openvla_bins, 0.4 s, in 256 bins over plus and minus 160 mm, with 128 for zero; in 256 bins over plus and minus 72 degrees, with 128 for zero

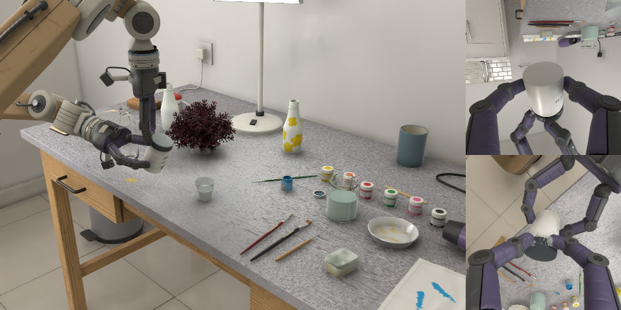R -171 -40 1045, 0 91 41, -1 -41 91, 16, tips 0 -20 143, 0 13 142. L -170 8 1072, 85 39 -37, 51 -36 78, 40, tips 0 30 146, 0 -27 145. Camera 589, -1 -91 -42

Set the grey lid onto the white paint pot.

128 128 128 129 130 129 62 128 111 137 128 154 141 128 128 128 128 128 128 51 128 128 128 128 127 129
